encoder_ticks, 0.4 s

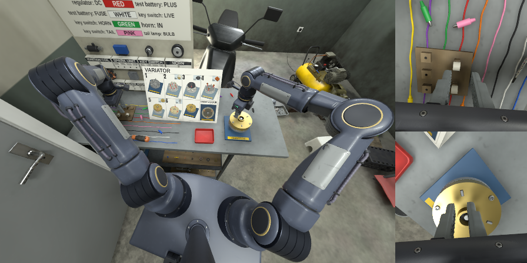R joints 5 53 45 80 -53 79 -15, 522 -55 126, 0 0 -100, 92 -40 0, 17. L joints 36 31 -12 74 -8 61 -115, 403 584 92, 0 0 -100, -95 -31 0, 28. Torso joints 527. Base. Head 17 59. Camera 39 21 676, 50 15 -85, 29 -96 0
2106,2649,2564,2959,1442,2942,1875,17,2460,2397,1906,2892,1956,2745,737,28,527,0,0,2048,2239,2714

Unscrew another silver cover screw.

2055,2632,2460,2919,1510,2911,2423,17,2460,2397,1906,2892,1956,2744,737,28,528,0,0,2048,2239,2714
